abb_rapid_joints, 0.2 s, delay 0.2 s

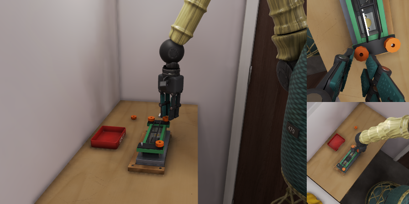R joints 161 5 -4 135 -7 -26 -45, 518 -268 987, 0 0 -100, 72 -70 0, 25. Torso joints 609. Camera 631 662 1364, -5 -94 -34, -100 5 1
MoveAbsJ [160.9,4.8,-4.2,134.7,-7.0,-25.9,-45.2], vmax, fine, tool0;
g_MoveTo 24.8;
Set_torso [608.8];

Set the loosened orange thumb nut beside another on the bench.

MoveAbsJ [160.2,16.0,1.1,132.5,-30.7,-30.5,-77.0], vmax, fine, tool0;
g_MoveTo 22.2;
